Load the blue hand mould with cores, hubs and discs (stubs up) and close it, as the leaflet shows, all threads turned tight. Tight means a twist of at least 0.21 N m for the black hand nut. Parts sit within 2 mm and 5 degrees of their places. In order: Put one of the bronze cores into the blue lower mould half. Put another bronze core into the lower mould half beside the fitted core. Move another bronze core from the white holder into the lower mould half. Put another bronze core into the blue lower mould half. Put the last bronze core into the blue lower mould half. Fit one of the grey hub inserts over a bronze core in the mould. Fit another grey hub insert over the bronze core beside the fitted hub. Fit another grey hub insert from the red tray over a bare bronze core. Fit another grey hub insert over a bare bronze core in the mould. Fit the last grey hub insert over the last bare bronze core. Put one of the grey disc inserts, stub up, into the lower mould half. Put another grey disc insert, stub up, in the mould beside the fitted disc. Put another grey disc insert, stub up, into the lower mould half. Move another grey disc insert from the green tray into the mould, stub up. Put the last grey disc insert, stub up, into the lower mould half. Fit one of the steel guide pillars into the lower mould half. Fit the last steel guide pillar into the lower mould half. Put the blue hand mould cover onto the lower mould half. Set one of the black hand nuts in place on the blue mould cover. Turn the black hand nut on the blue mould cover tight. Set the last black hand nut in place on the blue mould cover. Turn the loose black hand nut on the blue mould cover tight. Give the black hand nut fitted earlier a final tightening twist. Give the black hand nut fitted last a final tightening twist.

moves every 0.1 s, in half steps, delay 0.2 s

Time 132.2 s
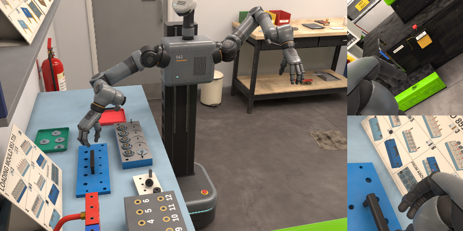C527 R413699571501600503430503429028t517525623i526569624m506569625r487540566e409671671 L643649639500600501471499596096t517513622i529394623m506393625r482393621e625599755

R507498499 L505498506 B483498505
B470498506
B458498502
B449499499
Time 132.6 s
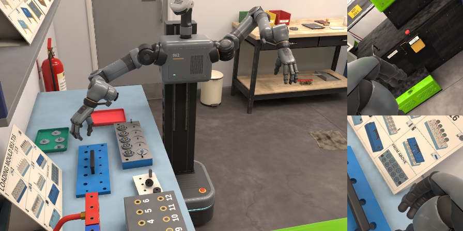C527 R407699582501600503428503431028t517525623i526569624m506569625r487540566e405671685 L639649644500600501474499597096t517513622i529394623m506393625r482393621e626599756

B443499500
B441499500
B443499501
B449500500
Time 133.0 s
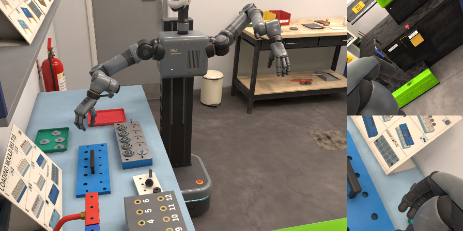C527 R404699605501600503429503430028t517525623i526569624m506569625r487540566e401671704 L635648670500600500473500596096t517513622i529394623m506393625r482393621e621599779

B458500499
B469500498
L499502493 B482500498
hold
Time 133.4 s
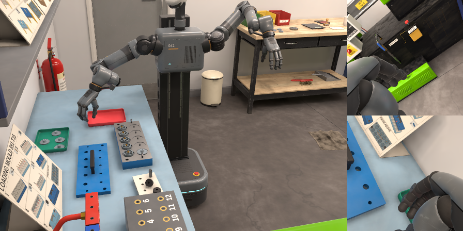C527 R403698624501600502430502429028t517525623i526569624m506569625r487540566e397671724 L633648693500600500471500596096t517513622i529394623m506393625r482393621e616599803

hold
hold
hold
hold
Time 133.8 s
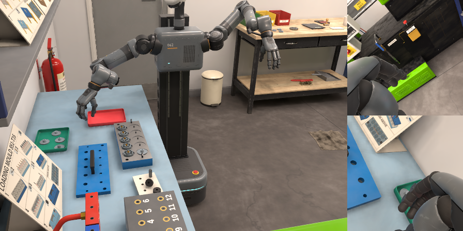C527 R401699627501600503429503430028t517525623i526569624m506569625r487540566e396671730 L631649693500600500472500596096t517513622i529394623m506393625r482393621e615599807

hold
hold
hold
hold
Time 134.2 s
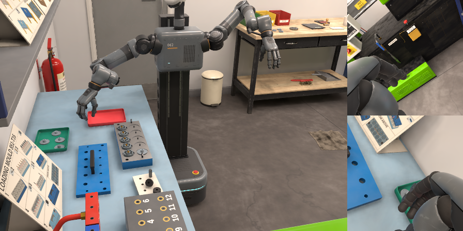C527 R401698627501600503429503429028t517525623i526569624m506569625r487540566e396671729 L632648695500600500472500596096t517513622i529394623m506393625r482393621e615599807

hold
R489502496500504500500t500497500i500503500m500503500
R474506485500508500500
R455514468500514500500
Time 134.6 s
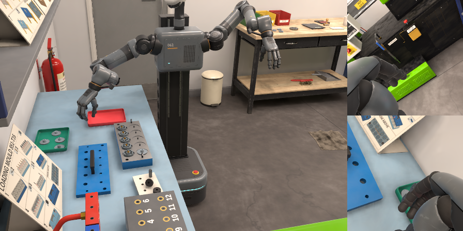C527 R401699627501600503429503429028t517525623i526569624m506569625r487540566e396671729 L632648694500600500472500596096t517513622i529394623m506393625r482393621e615599807

R434520456499520498500
R422528451499526498500
R417534447497528500500
R415538446498528501500
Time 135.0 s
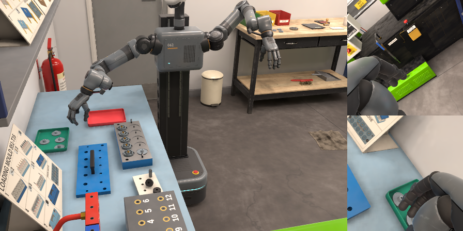C527 R389702619502600503421503439033t517522623i526572624m506572625r487540566e398671724 L632648694500600500472500596096t517513622i529394623m506393625r482393621e615599807

R416542447498526501500
R427546454496524501500
R442548465496520501500
R468542480498512501500
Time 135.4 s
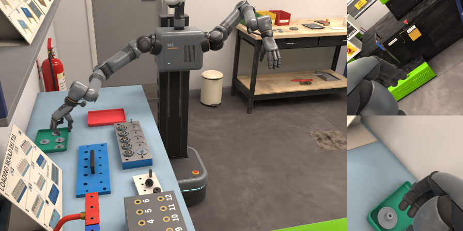C527 R371712608503600502410504456034t517522623i526572624m506572625r487540566e405670709 L632648694500600500472500596096t517513622i529394623m506393625r482393621e615599807

R488530492
R496516498
hold
hold
